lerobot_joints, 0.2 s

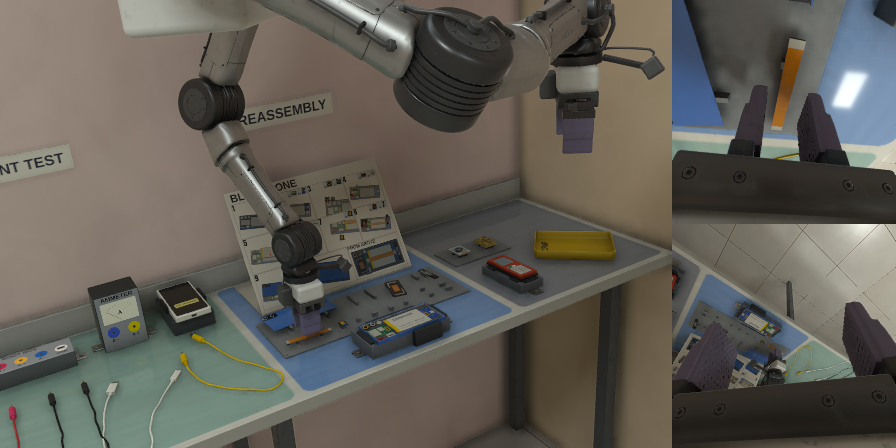R joints 56 12 -71 86 56 -97 66, 508 3 442, 0 0 -100, 0 -100 0, 94. L joints -34 4 -23 77 -14 -45 67, 29 135 42, 0 0 -100, 59 -80 0, 29. Torso joints 737. Camera 398 -1025 721, -23 90 -36, 97 20 -10
{"right_j1.pos": 55.9, "right_j2.pos": 12.2, "right_j3.pos": -71.3, "right_j4.pos": 86.2, "right_j5.pos": 55.9, "right_j6.pos": -96.7, "right_j7.pos": 66.3, "right_grip.pos": 100, "left_j1.pos": -33.9, "left_j2.pos": 3.8, "left_j3.pos": -22.8, "left_j4.pos": 76.7, "left_j5.pos": -13.7, "left_j6.pos": -44.6, "left_j7.pos": 67.5, "left_grip.pos": 31, "t1.pos": 737.0}

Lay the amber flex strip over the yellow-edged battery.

{"right_j1.pos": 55.9, "right_j2.pos": 12.2, "right_j3.pos": -71.3, "right_j4.pos": 86.2, "right_j5.pos": 55.9, "right_j6.pos": -96.7, "right_j7.pos": 66.3, "right_grip.pos": 100, "left_j1.pos": -32.6, "left_j2.pos": 3.6, "left_j3.pos": -22.8, "left_j4.pos": 74.0, "left_j5.pos": -13.8, "left_j6.pos": -43.2, "left_j7.pos": 67.3, "left_grip.pos": 28, "t1.pos": 737.0}
